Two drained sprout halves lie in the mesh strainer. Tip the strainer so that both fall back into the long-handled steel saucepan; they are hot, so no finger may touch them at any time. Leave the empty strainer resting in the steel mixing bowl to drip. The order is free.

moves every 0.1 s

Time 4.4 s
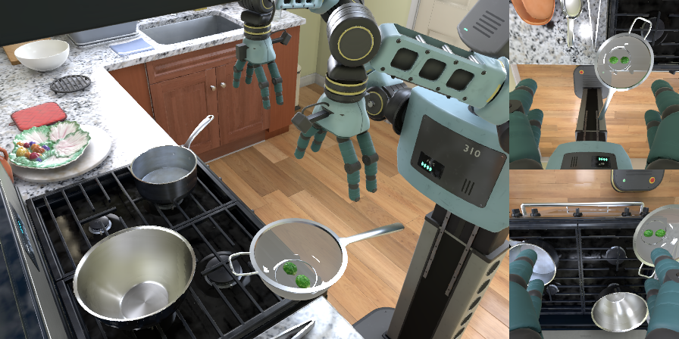C537 R499613478500600500556500417112t519434631i519566631m481566631r481434631e554577529 L529602387500600500444500583112t519566631i519434631m481434631r481566631e600577384

R502499500 L503500500
R502497500 L502498500
R502492500e499493499 L502493500e498495500
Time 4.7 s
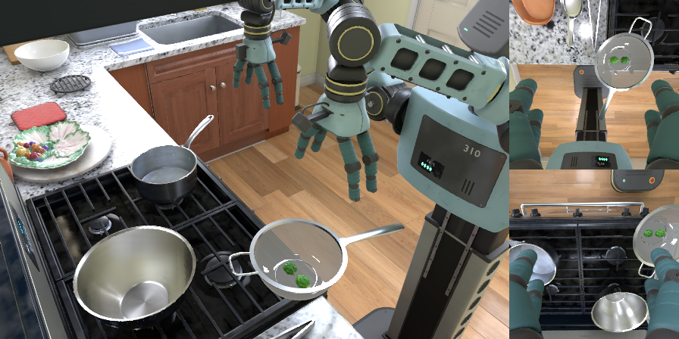C537 R499613479500600500556500417112t519434631i519566631m481566631r481434631e554577529 L530602387500600500444500583112t519566631i519434631m481434631r481566631e600577384

R502485500e499485499 L502485499e499487500
R502477499e499477499 L503477499e499478500
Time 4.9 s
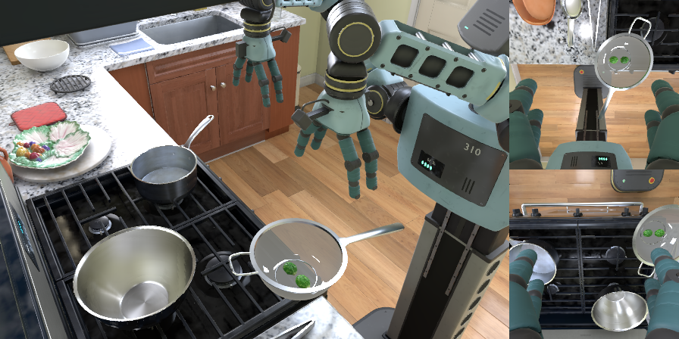C537 R499612479500600500556500417112t519434631i519566631m481566631r481434631e554575529 L529601387500600500444500583112t519566631i519434631m481434631r481566631e600576384

R502470499e499473498 L503470499e496477502
R502465499e499470497 L503465500e493479504
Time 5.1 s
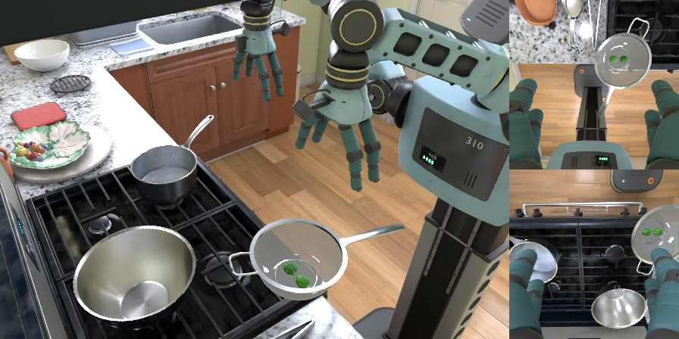C537 R499607478500600500556500417112t519434631i519566631m481566631r481434631e554571529 L530595387500600500444500583112t519566631i519434631m481434631r481566631e600572384

R502466500e499470498 L502467500e494477504
R502468500e500470498 L502468500e495475503
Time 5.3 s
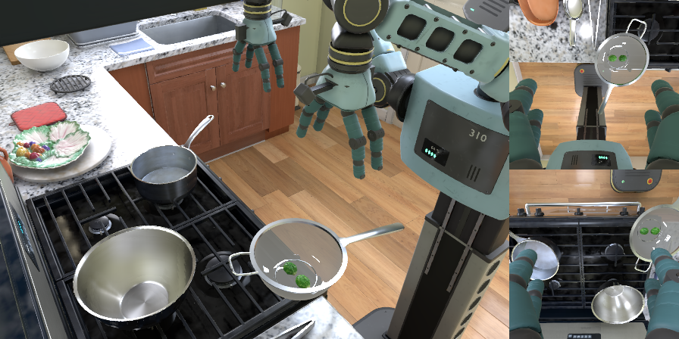C537 R499601478500600500556500417112t519434631i519566631m481566631r481434631e554566528 L530590387500600500444500583112t519566631i519434631m481434631r481566631e599568385

R502470500e499470499 L502471500e498473501
R502471500e499471499 L503472500e499472500
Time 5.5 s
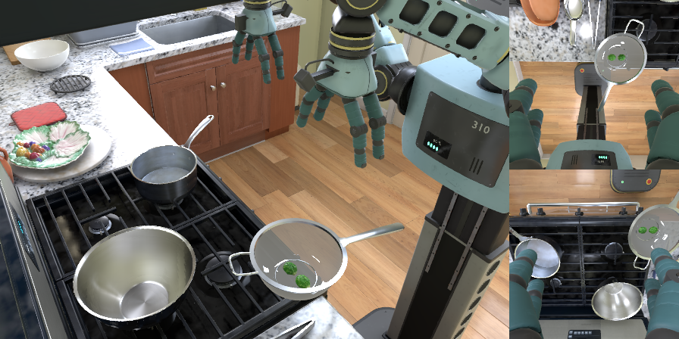C537 R499596479500600500556500417112t519434631i519566631m481566631r481434631e554561528 L529585387500600500444500583112t519566631i519434631m481434631r481566631e599563385

R502472499e499472499 L503473499e500472500
R502471499e499472499 L503472499e499473500
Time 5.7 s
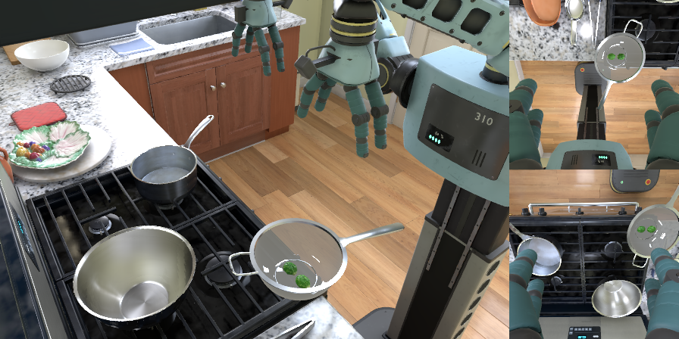C537 R499592479500600500556500417112t519434631i519566631m481566631r481434631e554556528 L529580387500600500444500583112t519566631i519434631m481434631r481566631e599558385

R502471500e499472499 L503472499e499473500
R502471500e499472500 L502472500e498474500
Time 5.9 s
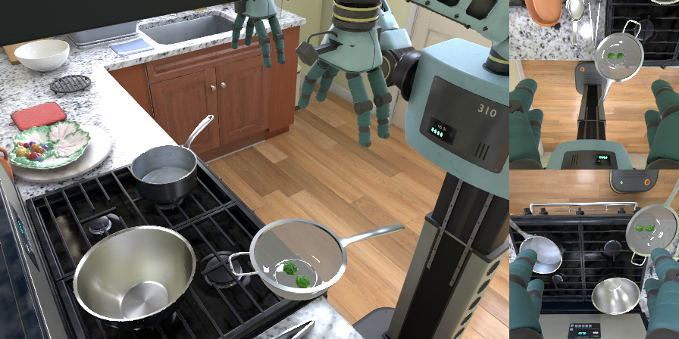C537 R499587478500600500556500417112t519434631i519566631m481566631r481434631e554552528 L530576387500600500444500583112t519566631i519434631m481434631r481566631e599554385

R502472500e499472500 L502472500e499473500
R502474500e499472501 L502475500e501470498
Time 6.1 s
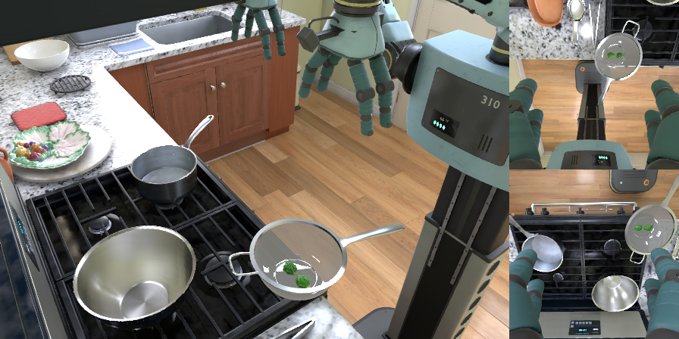C537 R499582479500600500556500417112t519434631i519566631m481566631r481434631e554547528 L529571387500600500444500583112t519566631i519434631m481434631r481566631e599549385

R502480500e499476501 L503480500e504471497
Re499485501
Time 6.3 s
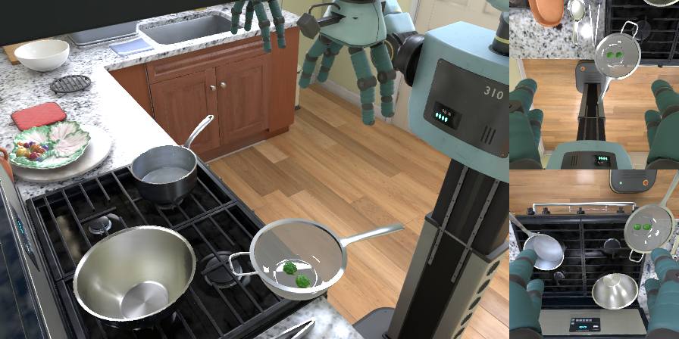C537 R498580479500600500556500417112t519434631i519566631m481566631r481434631e554543529 L529568387500600500444500583112t519566631i519434631m481434631r481566631e600544385

R503494499
hold
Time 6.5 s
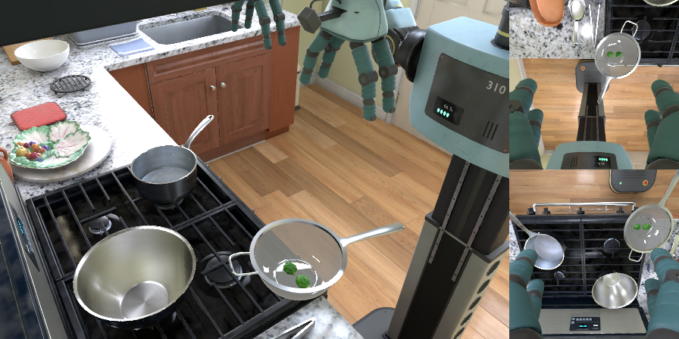C537 R499578479500600500556500417112t519434631i519566631m481566631r481434631e554541529 L530567387500600500444500583112t519566631i519434631m481434631r481566631e600542384

hold
hold
